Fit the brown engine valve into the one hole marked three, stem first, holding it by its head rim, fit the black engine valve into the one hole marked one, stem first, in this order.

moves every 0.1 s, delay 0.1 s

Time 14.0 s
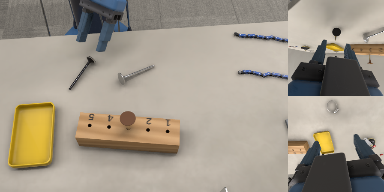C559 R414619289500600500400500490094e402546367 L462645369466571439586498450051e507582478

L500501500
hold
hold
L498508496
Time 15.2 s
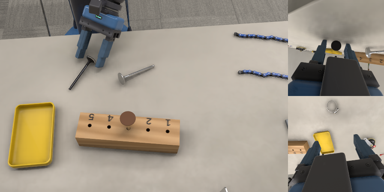C559 R414619289500600500400500490094e402546367 L460656365465569437587500452051e505584471

L500500500500500500460
L500500500500500500460
L500499500500500500460
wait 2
L500500500500500500460
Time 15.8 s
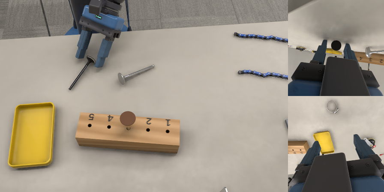C559 R414619289500600500400500490094e402546367 L460656365465569437587500452034e505584471

hold
hold
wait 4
L501490501501501499500
L503481502502502497500
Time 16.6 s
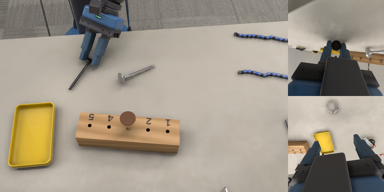C559 R414619289500600500400500490094e402546367 L460656365465570437587500451026e505584472

L508480503504505492500
L513483503506508488500
L517484499508509487500
L520483495508509486500
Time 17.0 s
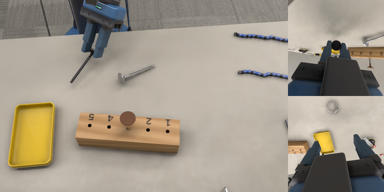C559 R414619289500600500400500490094e402546367 L464647366470578445582492443026e504584472

L523482491508510486500
L524482487508510486500
L526482484508510485500
L527481482508509485500
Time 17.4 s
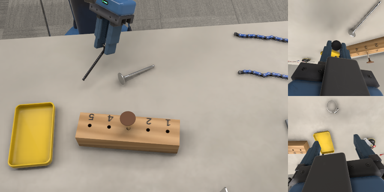C559 R414619289500600500400500490094e402546367 L474640362480589459570483431026e500585463

L528481479509509486500
L529481477508510486500
L529482475508510485500
L528482473508510485500
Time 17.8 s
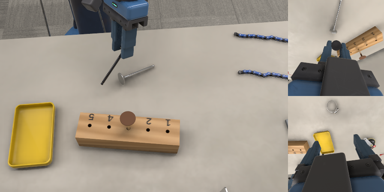C559 R414619289500600500400500490094e402546367 L486631352495596471555479419026e497586445

L527483472508510486500
L526484472508509486500
L525485472508509486500
L523486472508510486500
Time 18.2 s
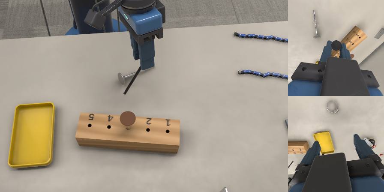C559 R414619289500600500400500490094e402546367 L498624340513598483537479410026e496582426

L521488472507510486500
L519489472507510485500
L515491473507510485500
L511493475508509486500
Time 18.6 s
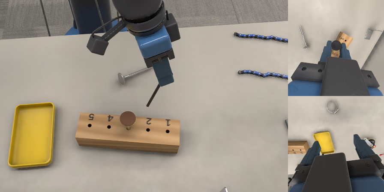C559 R414619289500600500400500490094e402546367 L507620327532594490519484403026e494576410

L508496476508509486500
L505498478507510486500
L500501481507510487500
L496504483507510487500
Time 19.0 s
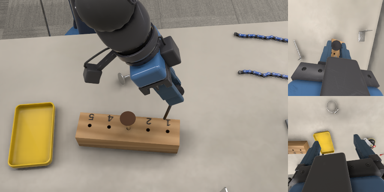C559 R414619289500600500400500490094e402546367 L510618317551586495502493400026e490568398

L495507488505507490500
L495509494503504494500
L497506498501502498500
hold
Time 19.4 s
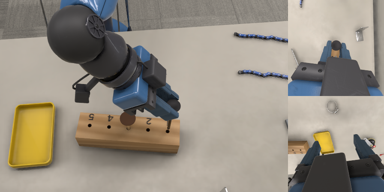C559 R414619289500600500400500490094e402546367 L508622312561579496492501400026e487563392

hold
hold
hold
L500502500
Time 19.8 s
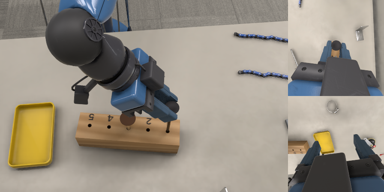C559 R414619289500600500400500490094e402546367 L508622312561579496492501400026e487563393

L500504500
L500505500
L500505501
L500506501
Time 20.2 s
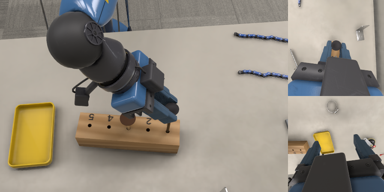C559 R414619289500600500400500490094e402546367 L508624312561579496492501400026e487563392

L500507501
L500504500
hold
hold
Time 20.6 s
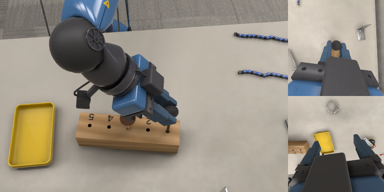C559 R414619289500600500400500490094e402546367 L508626312561579496492501400026e487562392

L500507501
L500516501
L500518500
L500517500
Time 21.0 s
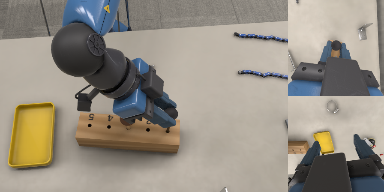C559 R414619289500600500400500490094e402546367 L508631312561579496492501400026e486561390

L500516500
L499512500
L499506500
hold
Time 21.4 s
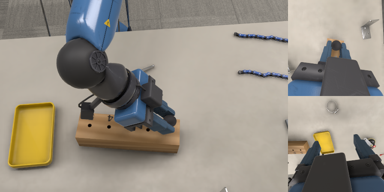C559 R414619289500600500400500490094e402546367 L508637312561579496492501400026e485557386

hold
hold
L500501500500500500523
hold
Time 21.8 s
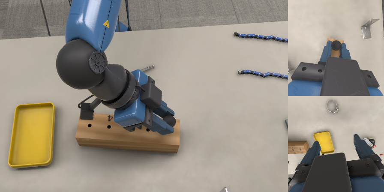C559 R414619289500600500400500490094e402546367 L508637312561579496492501400026e485557386

hold
hold
hold
hold
hold
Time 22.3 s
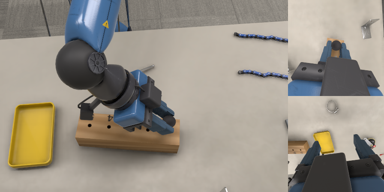C559 R414619289500600500400500490094e402546367 L508637312562579496492501400033e485557386

hold
L500498500
L494486501
L488472502
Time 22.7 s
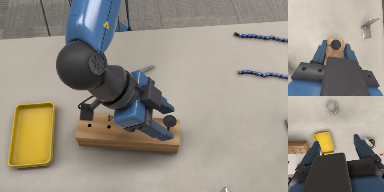C559 R414619289500600500400500490094e402546367 L508636312561579496492501400049e485559388

L483461502
L480456501
L481459501
L485466501
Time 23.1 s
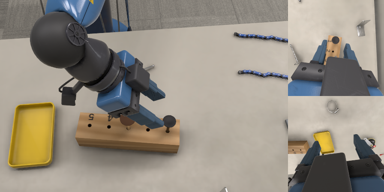C559 R414619289500600500400500490094e402546367 L500619313561579495492500400049e483563393

L491480501
hold
hold
hold
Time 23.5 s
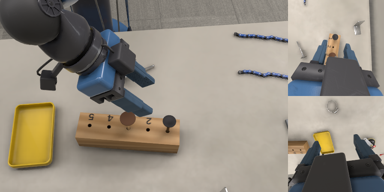C559 R414619289500600500400500490094e402546367 L497612313561579496492501400049e482563393

hold
hold
hold
hold
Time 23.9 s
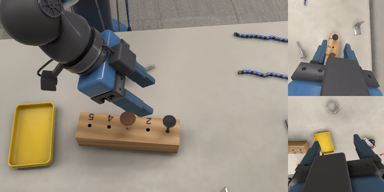C559 R414619289500600500400500490094e402546367 L497612313561579496492501400049e482563393

hold
hold
hold
hold
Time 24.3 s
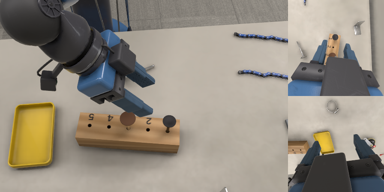C559 R414619289500600500400500490094e402546367 L497612313561579496492501400049e482563393

done
